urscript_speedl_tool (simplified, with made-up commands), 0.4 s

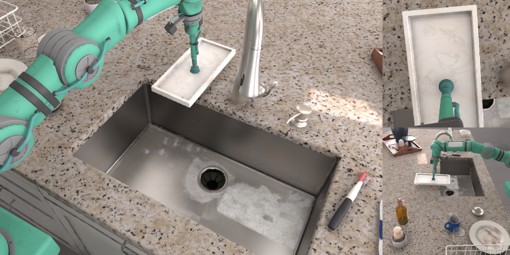R 13 718 873, 7 99 9, 89 -2 -46, 0. Camera 1019, 0 76 65, 100 0 0

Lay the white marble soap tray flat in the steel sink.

speedl(in_tool([-0.004, -0.002, -0.016, 0.00, 0.00, 0.00]), a=5)
rq_move(255)
